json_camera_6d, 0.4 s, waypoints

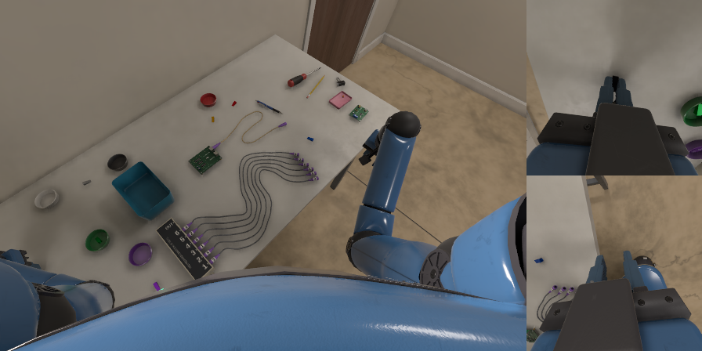R 363 -58 828, 7 29 95, 74 62 -24, 30. L -684 283 729, -5 41 91, 76 -57 30, 9. Base. Head -6 62. Camera 802, 0 -47 -88
{"right": {"position": [0.363, -0.058, 0.828], "rotation": [0.664, -0.728, 0.174, 0.745, 0.622, -0.241], "gripper": 0.030}, "left": {"position": [-0.684, 0.283, 0.729], "rotation": [-0.644, -0.709, 0.288, 0.763, -0.571, 0.303], "gripper": 0.009}, "base": [0.000, 0.000, 0.000], "head": [-0.104, 1.082]}

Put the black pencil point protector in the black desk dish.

{"right": {"position": [0.363, -0.058, 0.828], "rotation": [0.664, -0.727, 0.174, 0.745, 0.622, -0.241], "gripper": 0.030}, "left": {"position": [-0.663, 0.215, 0.720], "rotation": [-0.647, -0.711, 0.275, 0.760, -0.573, 0.306], "gripper": 0.000}, "base": [0.000, 0.000, 0.000], "head": [-0.101, 1.082]}
